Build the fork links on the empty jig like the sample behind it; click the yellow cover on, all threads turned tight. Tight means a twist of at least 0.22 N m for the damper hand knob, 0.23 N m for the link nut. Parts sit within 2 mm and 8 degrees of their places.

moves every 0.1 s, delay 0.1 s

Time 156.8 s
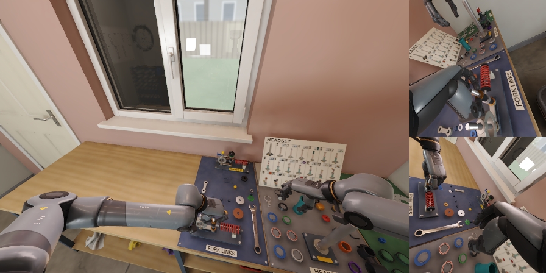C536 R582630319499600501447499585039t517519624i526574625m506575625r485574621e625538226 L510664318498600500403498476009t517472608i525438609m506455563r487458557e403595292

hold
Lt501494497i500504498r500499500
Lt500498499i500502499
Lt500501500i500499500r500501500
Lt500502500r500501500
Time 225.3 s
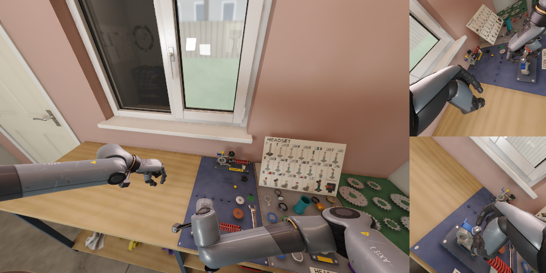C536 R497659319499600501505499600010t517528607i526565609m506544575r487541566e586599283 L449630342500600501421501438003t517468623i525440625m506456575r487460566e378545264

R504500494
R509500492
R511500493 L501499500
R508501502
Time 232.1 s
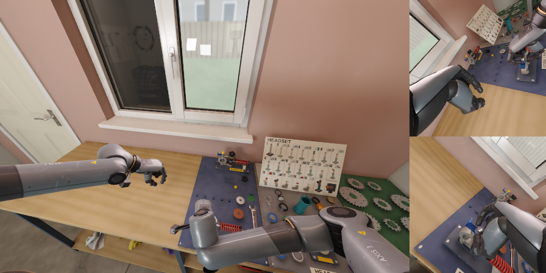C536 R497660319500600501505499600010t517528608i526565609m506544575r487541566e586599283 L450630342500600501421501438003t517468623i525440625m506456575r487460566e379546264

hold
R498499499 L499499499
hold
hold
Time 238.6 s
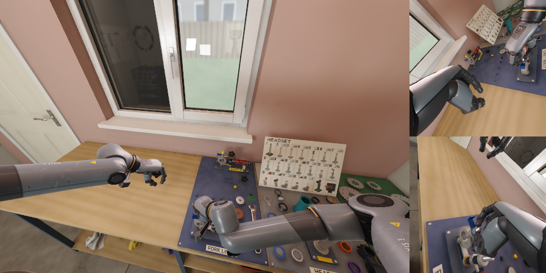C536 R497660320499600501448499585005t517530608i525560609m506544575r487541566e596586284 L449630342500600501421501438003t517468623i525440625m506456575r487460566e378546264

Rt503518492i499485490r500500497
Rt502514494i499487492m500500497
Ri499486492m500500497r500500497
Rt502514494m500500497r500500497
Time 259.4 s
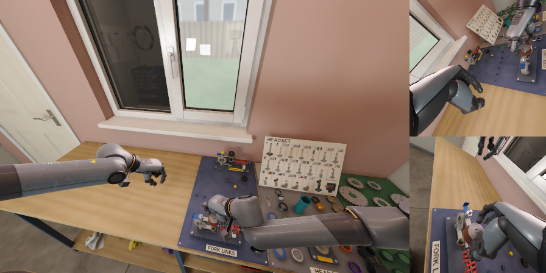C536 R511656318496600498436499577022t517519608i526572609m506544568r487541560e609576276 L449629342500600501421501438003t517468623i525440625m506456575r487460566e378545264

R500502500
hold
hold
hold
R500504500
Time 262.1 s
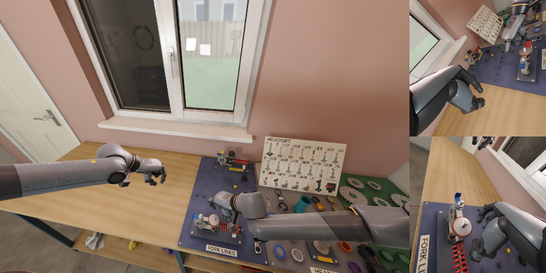C536 R518659326496600497436499577023t517519607i526572609m506544575r487540566e610576275 L449629342500600501421501438003t517468623i525440625m506456575r487460566e378545264

R535512533501498499500t501500500i500499500m500501500e500488503
R536513532503497498500t500499500i500498500m500500499e499489504
R536515531504496497500t500502499i500496499m500500499r500500499
R537517528505495496500t500501500i500501500m500500501r500500501
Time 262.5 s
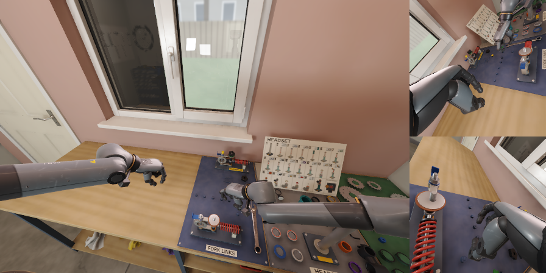C536 R533665340498600500434499575021t518519608i526571609m506544574r487540566e611571275 L449629342500600501421501438003t517468623i525440625m506456575r487460566e378545264

R537518526506494495500t500501500m500500501
R538520524506495495500r500500501
R538521522506495496500i500501500
R539522519506495497500
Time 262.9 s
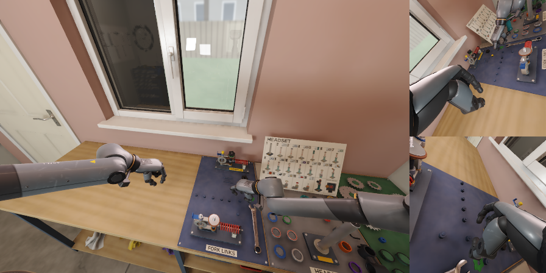C536 R551674352505599509427497568020t517521607i526572609m506544575r487540567e609572277 L449629342500600501421501438003t517468623i525440625m506456575r487460566e378545264

R536522514505495497500
R530521510504497497500
R520517506
R513514503501500500500
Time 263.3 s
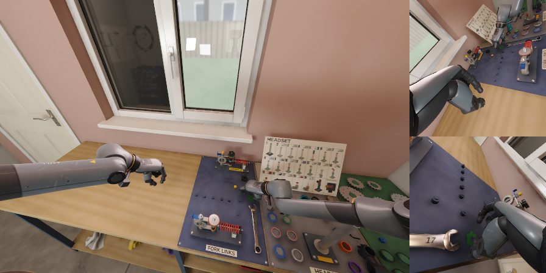C536 R564682357507599515424496565020t517521607i526572609m506544575r487540567e609577276 L449629342500600501421501438003t517468623i525440625m506456575r487460566e378545264

R506508501
hold
hold
R500503500
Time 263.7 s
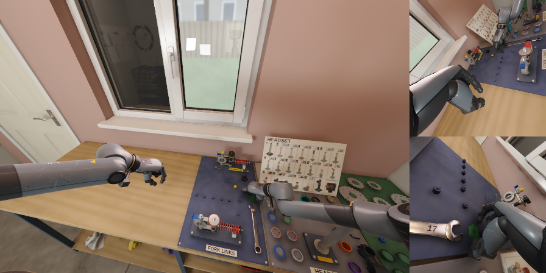C536 R566685358507599516424495564020t517521607i526572609m506544575r487540567e608580275 L449629342500600501421501438003t517468623i525440625m506456575r487460566e378545264

R500507501
R500507501
R500504501
R500503500
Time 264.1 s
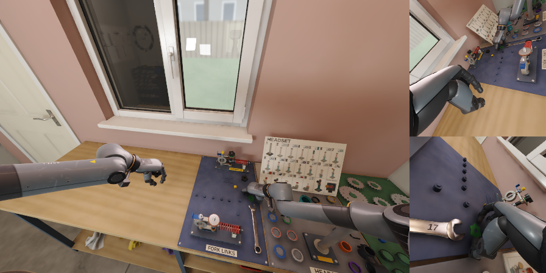C536 R566687358507599516424495564020t517521607i526572608m506544575r487540567e607582276 L449629342500600501421501438003t517468623i525440625m506456575r487460566e378545264

hold
Rt500500501i500500501
Rt500502501i500498501
Rt500504501i500496501
Rt500505500i500495500
Ri500495500
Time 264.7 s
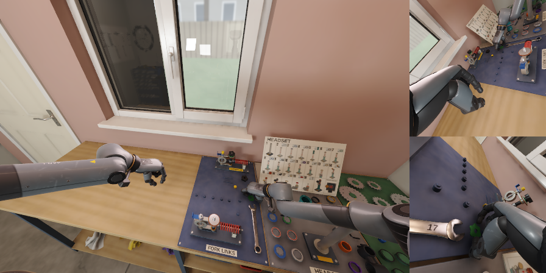C536 R566687359507599516424495565017t517523607i526569609m506544575r487540567e607582276 L450629342500600501421501438003t517468623i525440625m506456575r487460566e378545264

Ri499495500
Rt500499500i500499500
Rt501502499i500496498m500500498r500500498
R501503499t501505498i500494497m500500497r500500497
hold
Rt501506499i500492498m500500497r500500497
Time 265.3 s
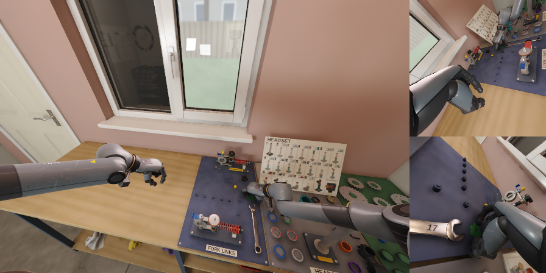C536 R566687359507599516424495565015t517524607i526568609m506544573r487540565e607582276 L450629342500600501421501438003t517468623i525440625m506456575r487460566e378545264

Rm500500497r500500497
Rm500500497r500500497
hold
R501502499m500500497r500500497
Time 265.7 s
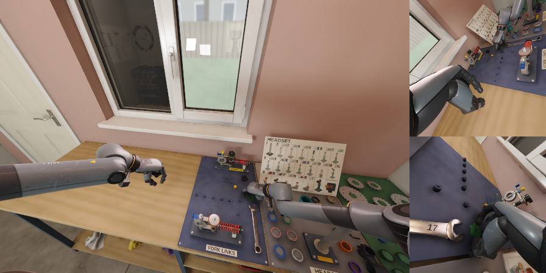C536 R566687359507598516424495565015t517524607i526567609m506544570r487540562e607582276 L450629342500600501421501438003t517468623i525440625m506456575r487460566e378545264

R500496499
R499489499
R496478498m500500497r500501498
R492472493
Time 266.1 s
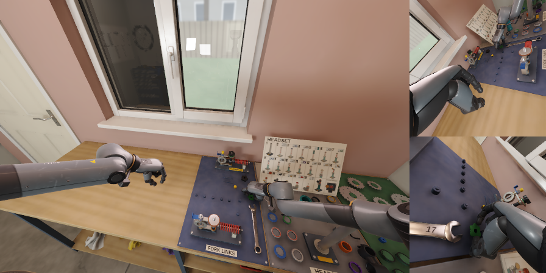C536 R565682358507599516424495565015t517524608i526567609m506544567r487541559e609578275 L449629342500600501421501438003t517468623i525440625m506456575r487460566e378545264

R483467487
R476465482m500501498r500501499
R471466479500499500500
R468469477
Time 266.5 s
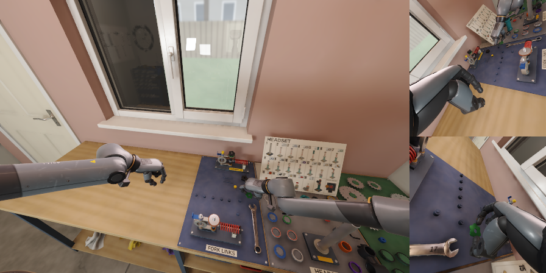C536 R558669352507598516424495564015t517524608i526567609m506545564r487542557e613570273 L449629342500600501421501438003t517468623i525440625m506456575r487460566e378545264

R465473475
R464475474
R463478473
R463480473500499500500e499496502
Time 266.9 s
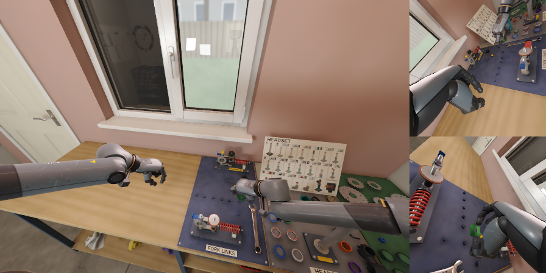C536 R543658341507598516423495564015t517524608i526567609m506545563r487542557e616566269 L449629342500600501421501438003t517468623i525440625m506456575r487460566e378545264

R461482472e496498506
R460484472
R461488472
R462492471
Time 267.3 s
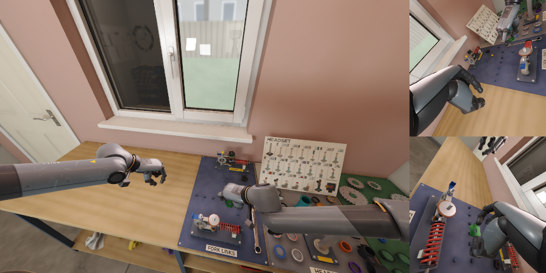C536 R526650329507598516423495563015t517524608i526567609m506545563r487542557e615565271 L449629342500600501421501438003t517468623i525440625m506456575r487460566e378545264

R466497474
R471503479
R481509487
R490512493
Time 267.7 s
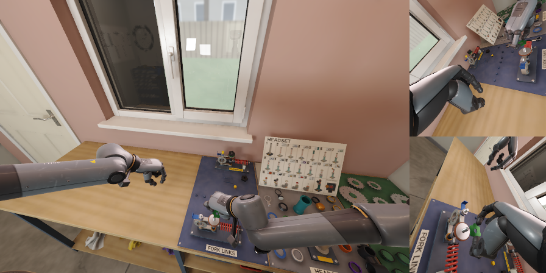C536 R512650319507598516423496563015t517524608i526567609m506545563r487542557e611572275 L449629342500600501421501438003t517468623i525440625m506456575r487460566e378545264

R496508497
hold
hold
R501500500
R501502501498500499500
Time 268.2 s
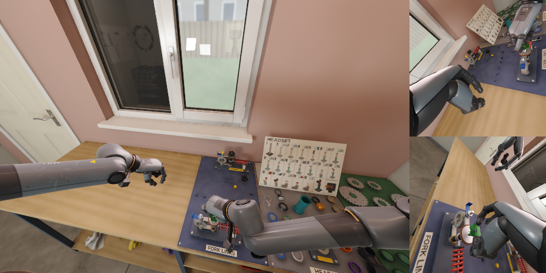C536 R511653318507598516423496563015t517524608i526567609m506545563r487542557e609576276 L449629342500600501421501438003t517468623i525440625m506456575r487460566e378545264

R500503501497500499500e496492507
R500503501498500499500e496494506
R500503500e498500502
R500504499e499503500
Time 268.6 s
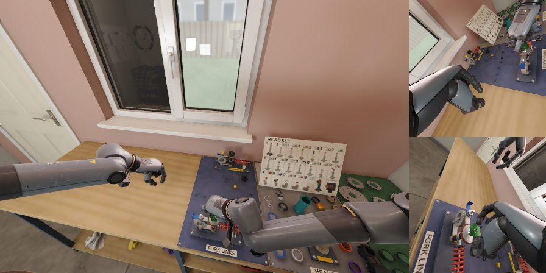C536 R511654318509599513422498563015t517524608i526567609m506545563r487542557e608574278 L449629342500600501421501438003t517468623i525440625m506456575r487460566e378545264

R500503499e499503500
Re499502500
R500501500
R500501500t501505498i500494497r500501499
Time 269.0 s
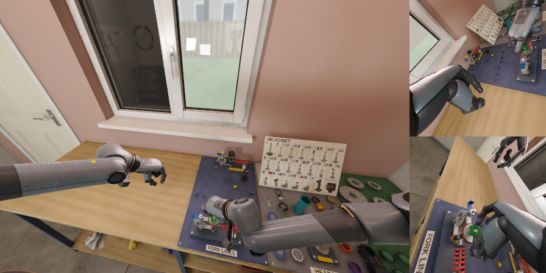C536 R511655318509599513423499563015t517524608i526567609m506545563r487542557e607575278 L449629342500600501421501438003t517468623i525440625m506456575r487460566e378545264

Rt500503498i500496498
Rt500502499i500497499m500500501r500500501
R500497500m500499502
R500495500m500499503r500499502
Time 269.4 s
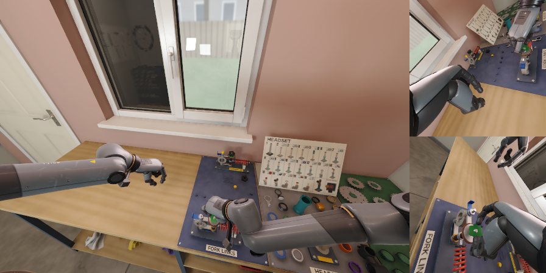C536 R511655318509599513423499563015t517524608i526567609m506545563r486543556e607575278 L449629342500600501421501438003t517468623i525440625m506456575r487460566e378545264

R500494500i500497498
R500494500
hold
hold
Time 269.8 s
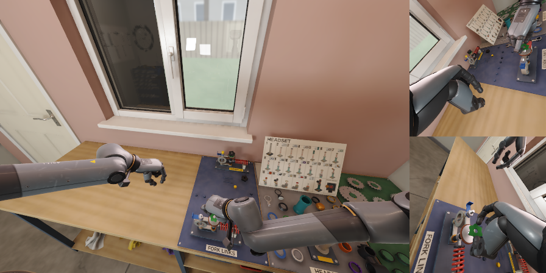C536 R511653318509599513422499563015t517524608i526567609m506544566r487542558e608573278 L449629342500600501421501438003t517468623i525440625m506456575r487460566e378545264

hold
R501490500
R501481501
R501481504
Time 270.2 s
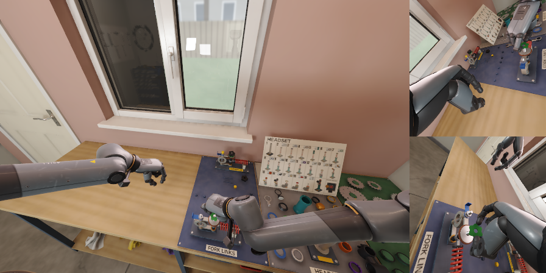C536 R511650318509599513423498563015t517524608i526567609m506544566r487542558e608572278 L449629342500600501421501438003t517468623i525440625m506456575r487460566e378545264

R501490509
R502503519
R504517529
R505529535501500501500
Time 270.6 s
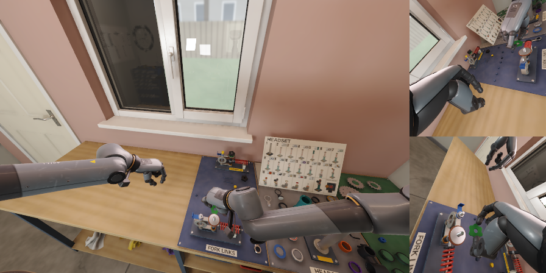C536 R512650326509599513423499563015t517524608i526567609m506544566r487542558e607569280 L449629342500600501421501438003t517468623i525440625m506456575r487460566e378545264

R505538535t501502499i500496499e488520507
R505544530t501503498i500495498m500500499
R503547523502499501500t501504498m500501498r500501499
R501547513t501505498i500494498
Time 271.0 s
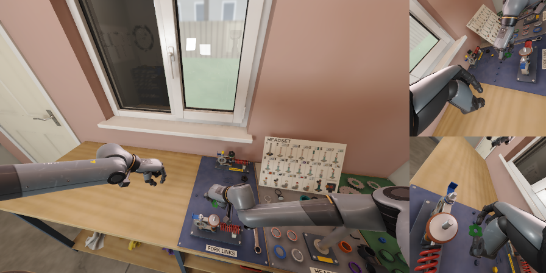C536 R514665338508599514423497563015t517524608i526567609m506544566r487542558e603576282 L449629342500600501421501438003t517468623i525440625m506456575r487460566e378545264

R501544505i500493498
R500534501t501506498m500500499r500500499
R499525499t500507498i499492497
R499514498t500506498
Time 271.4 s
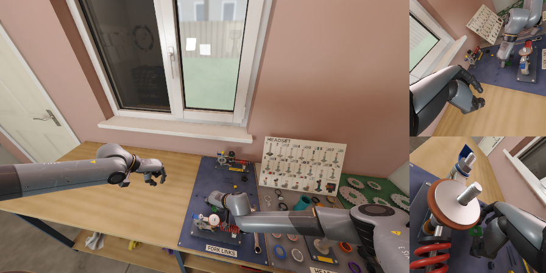C536 R514682341507599515422496563015t517525608i526567610m506545564r486543557e597590280 L449629342500600501421501438003t517468623i525440625m506456575r487460566e378545264

R500508499t501504499i500495498
R501505500t501503499m500500501r500500501
R500504500
R500503500m500499502r500499502
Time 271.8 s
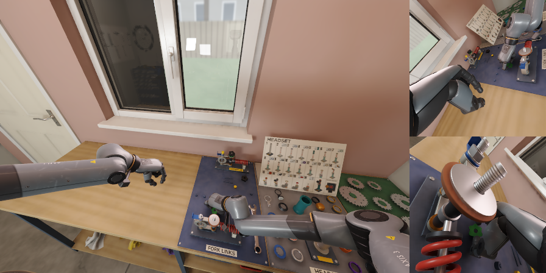C536 R514685341507599515422496563015t517524608i526567610m506545564r486543557e596594279 L449629342500600501421501438003t517468623i525440625m506456575r487460566e378545264

R500503500
R500503499
hold
R500501500
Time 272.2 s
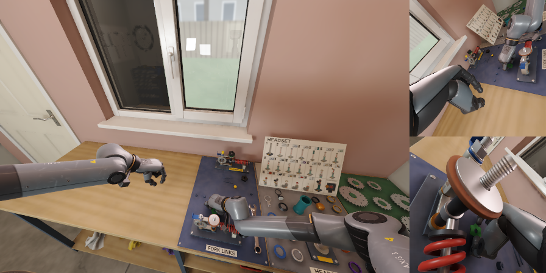C536 R514687340507599515422496563014t517524608i526567610m506544566r487542559e596596279 L449629342500600501421501438003t517468623i525440625m506456575r487460566e378545264

hold
hold
Rt501502499i500497499m500500501
Rt500501500i500499500m500500501
Rt500499500i500501500m500500499
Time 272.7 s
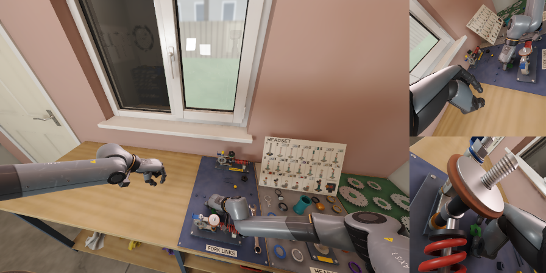C536 R514687341507599515422496563014t517524608i526567610m506544566r487542559e596596279 L449629342500600501421501438003t517468623i525440625m506456575r487460566e378545264

Rt500498500i500502500m500500499
Rt500497500i500503500
Rt500497500i500503500
Rt500497500i500504500
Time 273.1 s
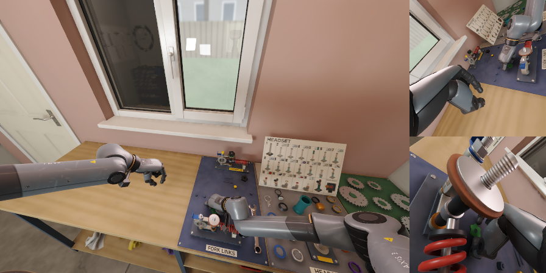C536 R514687341507599515422496563018t517522608i526569609m506544566r487542559e596596279 L449629342500600501421501438003t517468623i525440625m506456575r487460566e378545264

hold
Ri500503500
R500497500499502501500e501495503
R500493500497504502500e501492505
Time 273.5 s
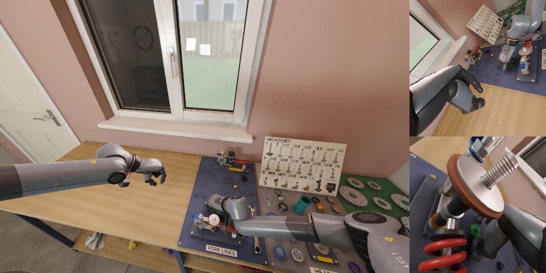C536 R514687340507599515422496563022t517520608i526572609m506544566r487542559e596596279 L449629342500600501421501438003t517468623i525440625m506456575r487460566e378545264

R500493500495506503500t500501500m500500503r500499503
R500495500493508504500i500499500m500500506r500499505
R501495500491510505500m500500506r500499505
R501495500491512506500m500500506r500499505
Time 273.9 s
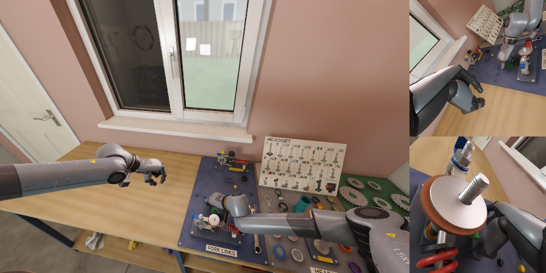C536 R514684340503600506429498571021t517521608i526573609m506544569r487541562e596593280 L449629342500600501421501438003t517468623i525440625m506456575r487460566e378545264

R501496500491512507500
R501498500491511507500m500500503r500500502
R501501500493510506500
R500504499494508506500
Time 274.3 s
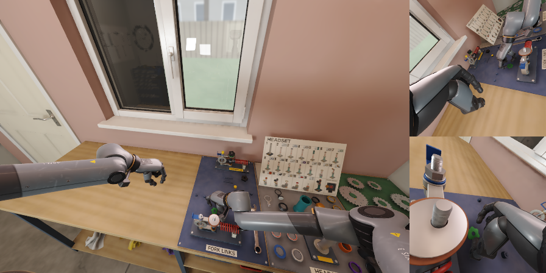C536 R514683340492599493444502583020t517521608i526572609m506544575r487540566e597592280 L449629342500600501421501438003t517468623i525440625m506456575r487460566e378545264

R500506499496506504500
R500507500498504502500
R500505500499502501500
hold
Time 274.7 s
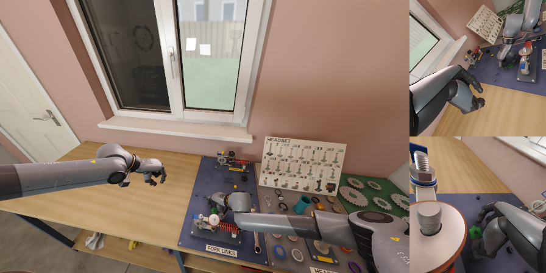C536 R514685339487598489449503586020t517521608i526572609m506544575r487540566e597594278 L449629342500600501421501438003t517468623i525440625m506456575r487460566e378545264

hold
hold
R501501500500508501500
R502502500500515501500
R502504498500512500500
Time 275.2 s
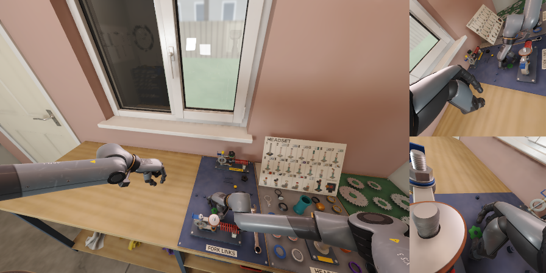C536 R514686339485598490456503590020t517521608i526572609m506544575r487540566e597599275 L449629342500600501421501438003t517468623i525440625m506456575r487460566e378545264

R501504499
R500504500
R499503501
hold
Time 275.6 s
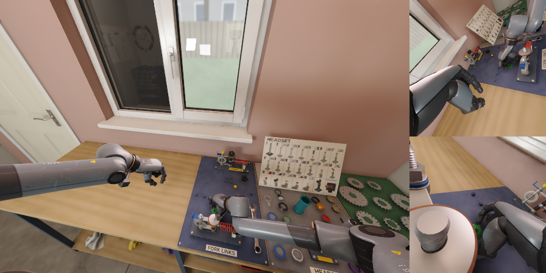C536 R514687339485598491463503593020t517521608i526572609m506544575r487540566e597601273 L449629342500600501421501438003t517468623i525440625m506456575r487460566e378545264

hold
Rt501503500i500497500
Rt500505500i499495500
hold
Ri500495500
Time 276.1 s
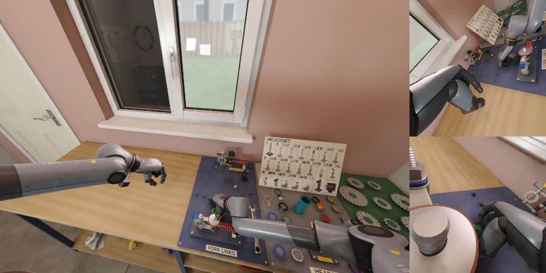C536 R514687340485598491463503593017t517523608i526569609m506544575r487540566e597601274 L449629342500600501421501438003t517468623i525440625m506456575r487460566e378545264

Rt500498500i500499500
Rt501501499i500497499m500500499
Rt501504498i500495497m500500497r500500497
Rt501506498i500494497
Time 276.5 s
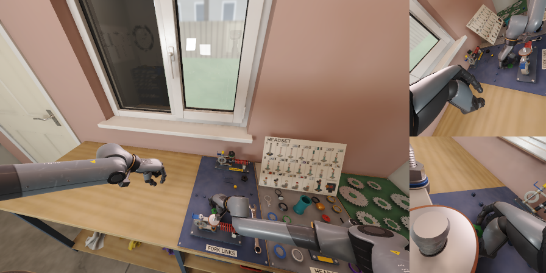C536 R514687340485598491463503593015t517523608i526567609m506544575r487540566e597601274 L449629342500600501421501438003t517468623i525440625m506456575r487460566e378545264

Rm500500497r500500497
Rt501507498i500492497m500500497r500500497
R500501500m500500497r500500497
Rm500500497
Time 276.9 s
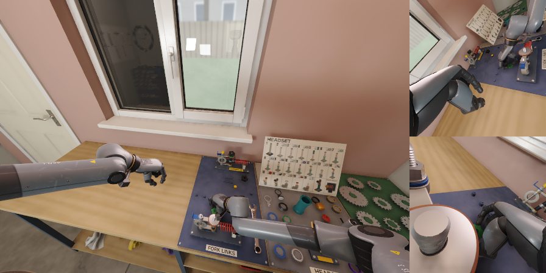C536 R514687340485598491463503593015t517524608i526567609m506544571r487540563e597601274 L449629342500600501421501438003t517468623i525440625m506456575r487460566e378545264

Rm500500497r500500497
R500499500
R500489500m500500497r500501497e504490505
R500476501500499500500e509482507
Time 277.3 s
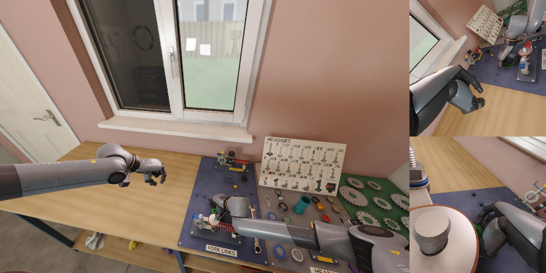C536 R514687339485598491463503593015t517524608i526567609m506544567r487540559e597600274 L449629342500600501421501438003t517468623i525440625m506456575r487460566e378545264

R501461501500498500500e514473507
R501452498500497500500m500501498r500501499e516467507
R499448490500495500500
R497450480500495500500
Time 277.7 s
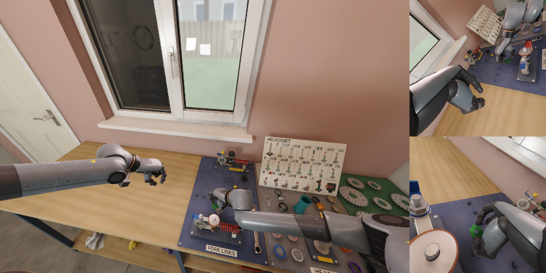C536 R514672339485598491460502592015t517524608i526567609m506544565r487541557e602591276 L449629342500600501421501438003t517468623i525440625m506456575r487460566e378545264

R496456470499495500500
R495464463499495500500
R494477463500496500500e512488491
R494490468
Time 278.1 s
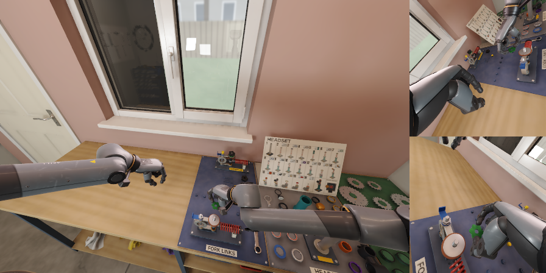C536 R513654327486598490454503589015t517524608i526567609m506545564r487542557e610580274 L449629342500600501421501438003t517468623i525440625m506456575r487460566e378545264

R496502478499499500500
R498509488
R499508495
hold
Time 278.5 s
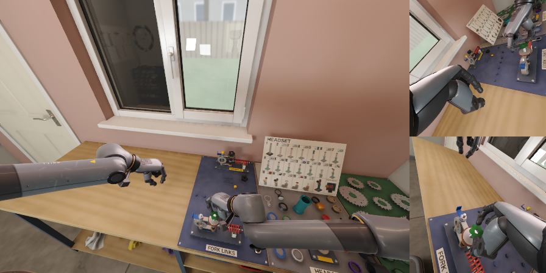C536 R511653317486598489452503588015t517524608i526567609m506545564r487542557e612581271 L449629342500600501421501438003t517468623i525440625m506456575r487460566e378545264

hold
hold
R500500500499500500500
R500502501498499500500
R500503501498499501500
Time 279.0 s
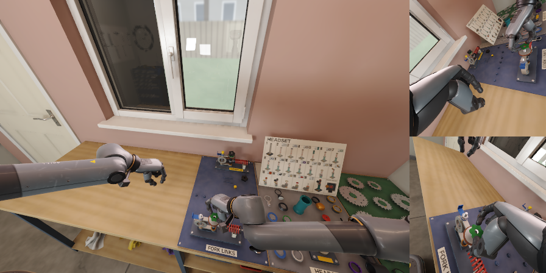C536 R511654317486598488452503588015t517524608i526567609m506545564r487542557e611581271 L449629342500600501421501438003t517468623i525440625m506456575r487460566e378545264

R500503501
R500503500
R500504499
hold
